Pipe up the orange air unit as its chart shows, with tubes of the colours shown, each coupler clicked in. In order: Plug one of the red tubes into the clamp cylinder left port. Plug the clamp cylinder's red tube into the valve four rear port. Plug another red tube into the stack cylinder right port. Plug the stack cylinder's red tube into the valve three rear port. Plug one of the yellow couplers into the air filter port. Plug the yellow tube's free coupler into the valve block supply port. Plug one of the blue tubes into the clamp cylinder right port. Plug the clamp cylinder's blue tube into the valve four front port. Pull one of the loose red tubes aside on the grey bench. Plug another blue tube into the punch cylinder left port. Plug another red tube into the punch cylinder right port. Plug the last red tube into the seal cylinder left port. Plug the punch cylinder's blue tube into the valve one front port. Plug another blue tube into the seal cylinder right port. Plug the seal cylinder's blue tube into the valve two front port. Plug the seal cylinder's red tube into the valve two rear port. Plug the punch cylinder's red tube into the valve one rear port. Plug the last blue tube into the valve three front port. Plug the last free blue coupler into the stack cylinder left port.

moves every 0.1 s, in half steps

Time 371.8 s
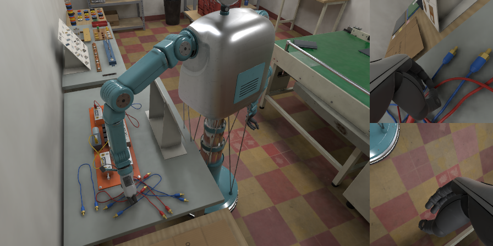C542 R625800570560570461463567564025t515527624i521567625m504567626e605681555 L437750396500600500452500588000t518462607i519448609m507456574e435632430

Lt501493496m500500497
Lm500500497
Lm500500497
Lm500500497
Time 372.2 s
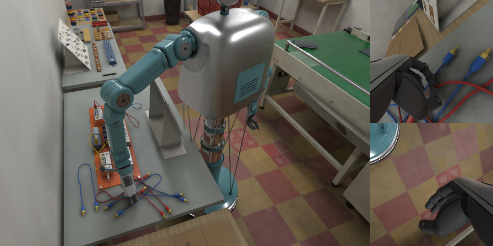C542 R625800570560570461463567564025t515527624i521567625m504567626e605681555 L437750396500600500452500588000t519462607i523449608m507456570e435632430

Lm500500497
Lm500500497
L498500499m500500497
L493500496m500500497
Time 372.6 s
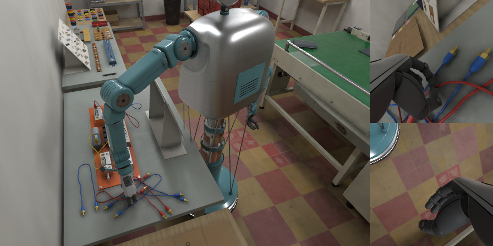C542 R625800570560570461463567564025t515527624i521567625m504567626e605681555 L437750396500600500452500588000t519462607i523449608m507456566e435632430

L485500493
L478500489m500499498
L473500485
L472500483
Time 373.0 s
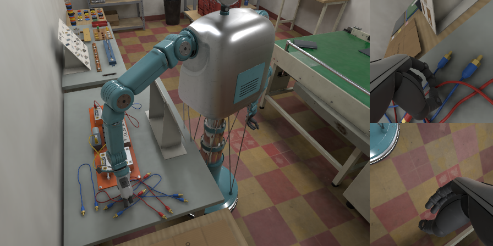C542 R625800570560570461463567564025t515527624i521567625m504567626e605681555 L433750394500600500452500588000t519462607i523449608m507455563e435633430

L472500483
L471498485
L471498485
L471498485
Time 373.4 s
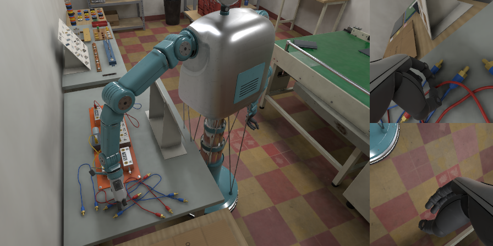C542 R625800570560570461463567564025t515527624i521567625m504567626e605681555 L427750391500600500452500588000t519462607i523449608m507455563e436635431

L473498485
L479498487
L484498491
hold
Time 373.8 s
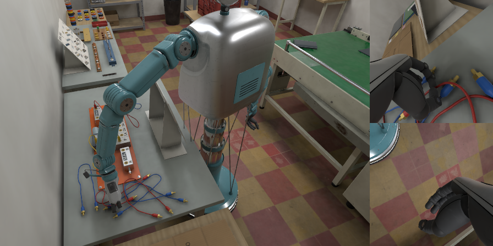C542 R625800570560570461463567564025t515527624i521567625m504567626e605681555 L422749388500600500452500588000t519462607i523449608m507455563e436637431

hold
hold
hold
hold
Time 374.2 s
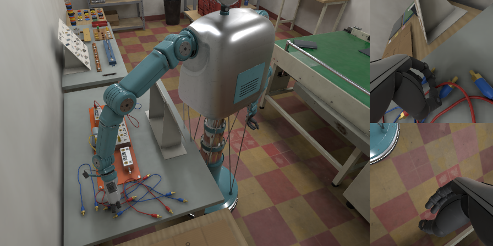C542 R625800570560570461463567564025t515527624i521567625m504567626e605681555 L422749388500600500452500588000t519462607i523449608m507455563e436637431

hold
hold
hold
hold
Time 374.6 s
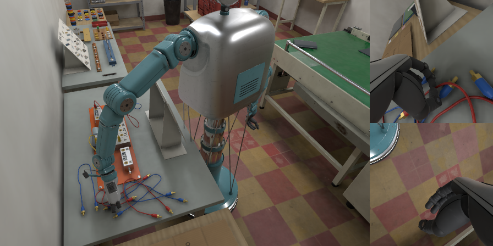C542 R625800570560570461463567564025t515527624i521567625m504567626e605681555 L422749388500600500452500588000t519462607i523449608m507455563e436637431

hold
hold
hold
hold
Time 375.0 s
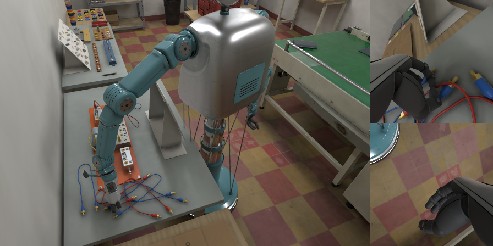C542 R625800570560570461463567564025t515527624i521567625m504567626e605681555 L422749388500600500452500588000t519462607i523449608m507455563e436637431

hold
hold
hold
hold
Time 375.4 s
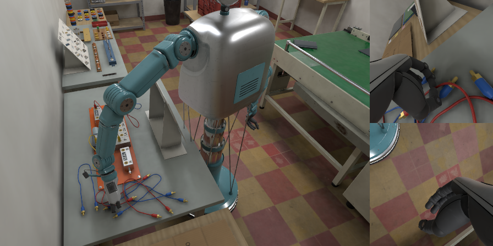C542 R625800570560570461463567564025t515527624i521567625m504567626e605681555 L422749388500600500452500588000t519462607i523449608m507455563e436637431

hold
hold
hold
hold
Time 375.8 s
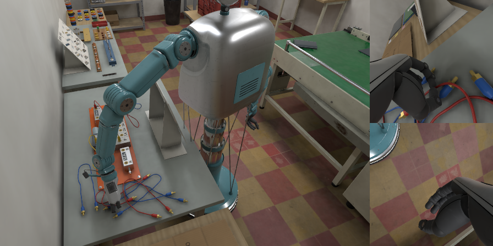C542 R625800570560570461463567564025t515527624i521567625m504567626e605681555 L422749388500600500452500588000t519462607i523449608m507455563e436637431

hold
hold
hold
hold
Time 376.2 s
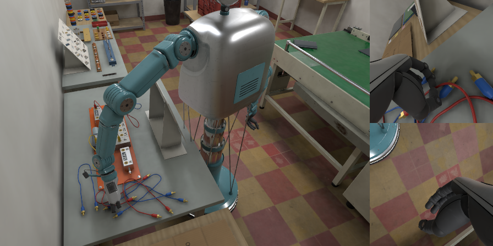C542 R625800570560570461463567564025t515527624i521567625m504567626e605681555 L422749388500600500452500588000t519462607i523449608m507455563e436637431

hold
hold
hold
hold
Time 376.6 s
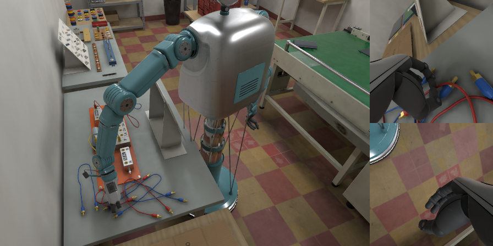C542 R625800570560570461463567564025t515527624i521567625m504567626e605681555 L422749388500600500452500588000t519462607i523449608m507455563e436637431

hold
hold
hold
hold
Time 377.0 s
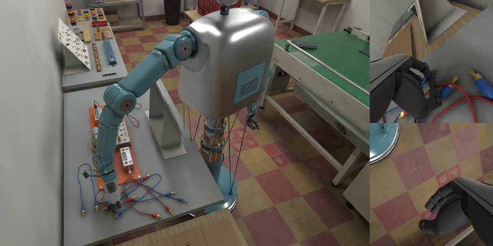C542 R625800570560570461463567564025t515527624i521567625m504567626e605681555 L422749388500600500452500588000t519462607i523449608m507455563e436637431

hold
hold
hold
hold
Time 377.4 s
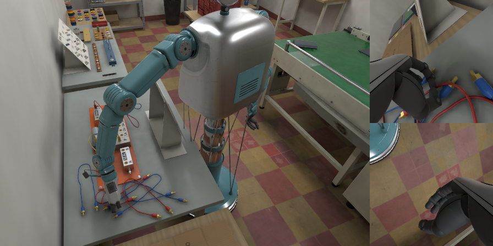C542 R625800570560570461463567564025t515527624i521567625m504567626e605681555 L422749388500600500452500588000t519462607i523449608m507455563e436637431

hold
hold
hold
hold
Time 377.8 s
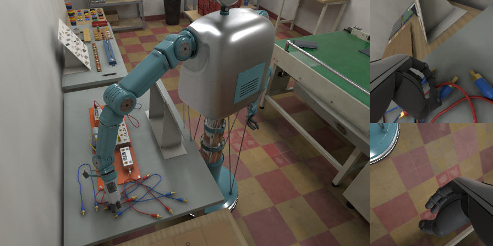C542 R625800570560570461463567564025t515527624i521567625m504567626e605681555 L422749388500600500452500588000t519462607i523449608m507455563e436637431

L504500501
L509500505
L515498507
L514494509
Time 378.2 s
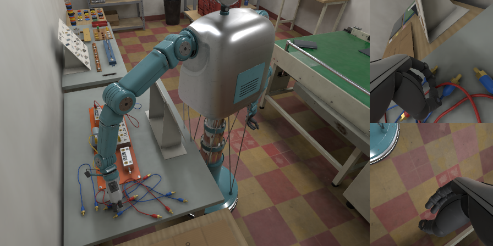C542 R625800570560570461463567564025t515527624i521567625m504567626e605681555 L424749389500600500452500588000t519462607i523449608m507455563e436636431

L513488506
L507482504
L504478501
L502476501
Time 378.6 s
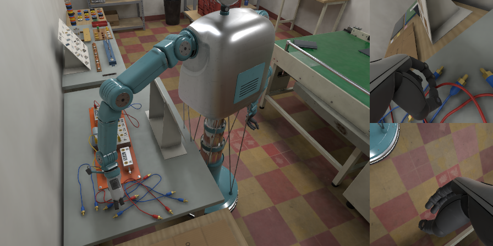C542 R625800570560570461463567564025t515527624i521567625m504567626e605681555 L426745390500600500452500588000t519462607i523449608m507455563e434631430

L500476500
L500478500
L500482500
L498486499
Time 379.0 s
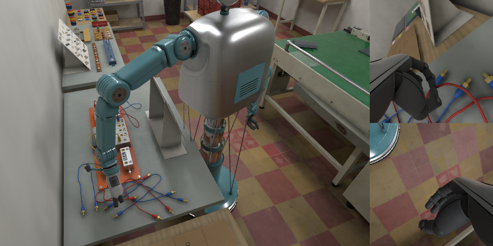C542 R625800570560570461463567564025t515527624i521567625m504567626e605681555 L426741390500600500452500588000t519462607i523449608m507455563e432626430

hold
hold
L500500500
hold
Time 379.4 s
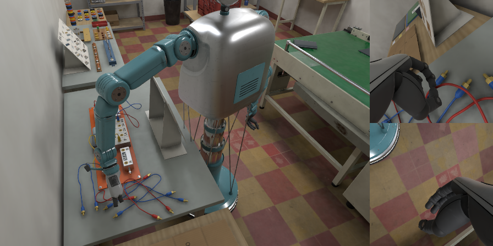C542 R625800570560570461463567564025t515527624i521567625m504567626e605681555 L426741390500600500452500588000t519462607i523449608m507455563e432625430

hold
hold
hold
hold
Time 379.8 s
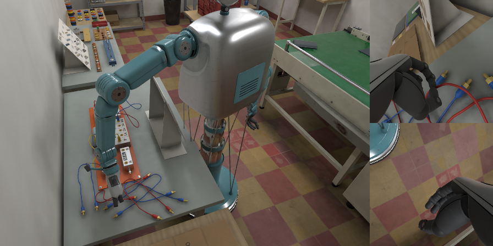C542 R625800570560570461463567564025t515527624i521567625m504567626e605681555 L426741390500600500452500588000t519462607i523449608m507455563e432625430

hold
hold
hold
hold
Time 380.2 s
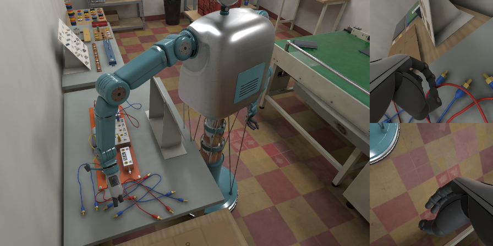C542 R625800570560570461463567564025t515527624i521567625m504567626e605681555 L426741390500600500452500588000t519462607i523449608m507455563e432625430

hold
hold
hold
hold
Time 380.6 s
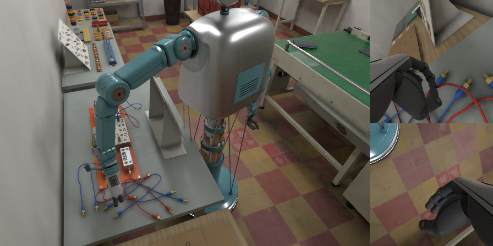C542 R625800570560570461463567564025t515527624i521567625m504567626e605681555 L426741390500600500452500588000t519462607i523449608m507455563e432625430

hold
hold
hold
hold
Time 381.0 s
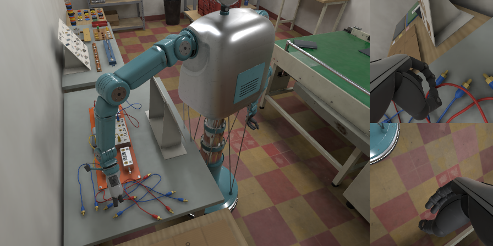C542 R625800570560570461463567564025t515527624i521567625m504567626e605681555 L426741390500600500452500588000t519462607i523449608m507455563e432625430

hold
hold
hold
hold
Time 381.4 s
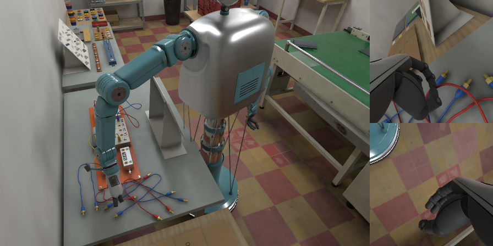C542 R625800570560570461463567564025t515527624i521567625m504567626e605681555 L426741390500600500452500588000t519462607i523449608m507455563e432625430

hold
hold
hold
hold
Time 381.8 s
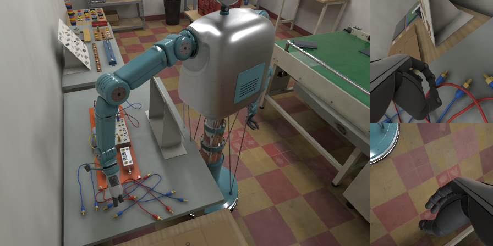C542 R625800570560570461463567564025t515527624i521567625m504567626e605681555 L426741390500600500452500588000t519462607i523449608m507455563e432625430

hold
L508496502
L516490503
L524486505
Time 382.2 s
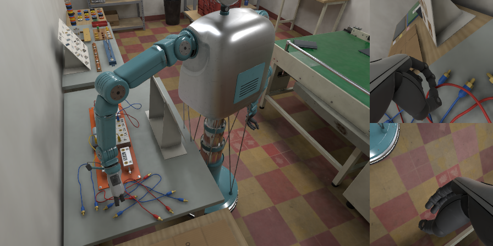C542 R625800570560570461463567564025t515527624i521567625m504567626e605681555 L428739390500600500452500588000t519462607i523449608m507455563e432624430

L529484507
L530480505
L527474502
L524472503
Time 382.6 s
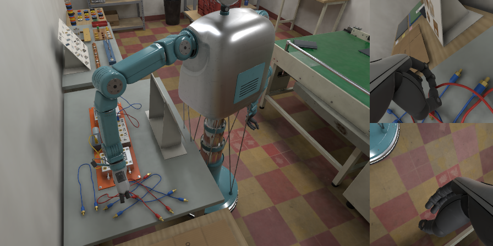C542 R625800570560570461463567564025t515527624i521567625m504567626e605681555 L433735391500600500452500588000t519462607i523449608m507455563e430619430

L522472505
L520470502
L516468501
L512466502
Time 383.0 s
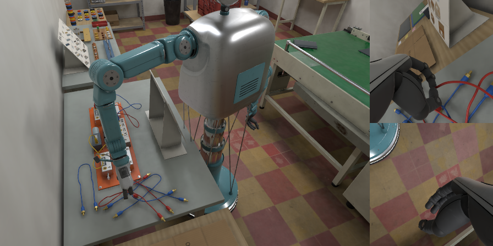C542 R625800570560570461463567564025t515527624i521567625m504567626e605681555 L437728392500600500452500588000t519462607i523449608m507455563e429612431

L508468500
L504472499
L503480499
L502490501
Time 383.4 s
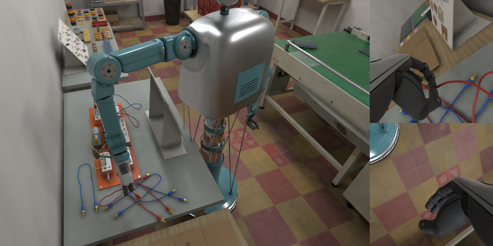C542 R625800570560570461463567564025t515527624i521567625m504567626e605681555 L438723392500600500452500588000t519462607i523449608m507455563e427607433

hold
hold
L500500500
hold
